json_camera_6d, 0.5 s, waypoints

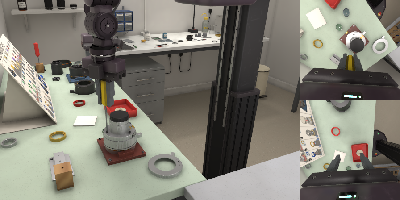R -194 -130 1013, -1 92 40, 92 -15 37, 62. L -124 2 748, -1 92 40, 90 18 -40, 20. Base. Camera 471, 1 -92 -40
{"right": {"position": [-0.194, -0.130, 1.013], "rotation": [-0.400, -0.372, 0.837, 0.916, -0.148, 0.372], "gripper": 0.062}, "left": {"position": [-0.124, 0.002, 0.748], "rotation": [0.441, -0.355, 0.824, 0.897, 0.185, -0.401], "gripper": 0.020}, "base": [0.000, 0.000, 0.000]}

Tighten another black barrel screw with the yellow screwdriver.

{"right": {"position": [-0.194, -0.129, 1.013], "rotation": [-0.400, -0.374, 0.837, 0.916, -0.148, 0.372], "gripper": 0.062}, "left": {"position": [-0.125, -0.006, 0.745], "rotation": [0.371, -0.371, 0.851, 0.929, 0.155, -0.337], "gripper": 0.000}, "base": [0.000, 0.000, 0.000]}
